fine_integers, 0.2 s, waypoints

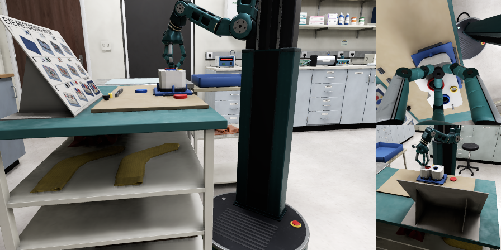R 138 -357 987, 0 0 -100, 7 100 0, 20, tips 0 -19 151, 16 9 151, -15 9 151. Base. Camera 1046 402 1014, -77 -58 -26, -60 80 -1
13773,-35657,98706,-1052,-31352,-29,1986,0,-1855,15069,1612,931,15124,-1518,876,15123,0,0,0

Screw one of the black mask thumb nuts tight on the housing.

13801,-35729,98715,-8638,-30160,-61,422,0,-1045,14683,158,115,14378,-88,17,14354,5,2,-2
